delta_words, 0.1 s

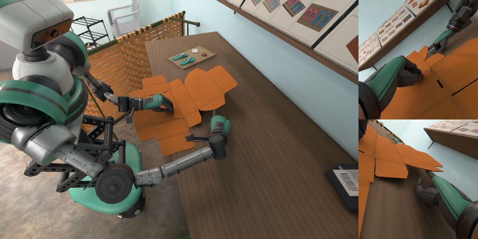R 141 589 464, 12 88 46, 22 -47 85, 0, tips 39 83 86, 27 149 89, 6 40 64, -9 38 58, -21 38 54. L -65 556 543, 68 73 8, -72 68 -9, 0, tips 14 -61 118, 22 -52 125, 4 -47 121, -13 -47 121, -27 -49 109. Base. Camera 1369, -3 75 66, 100 4 0

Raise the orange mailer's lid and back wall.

R left 12 up 11 away 10 ccw 5t501500500i500502497m500500500r500500500l500500501 L right 1 down 15 tipleft 1 open 1t501510505i499501499m500498503r500500500l500500500 B500500500
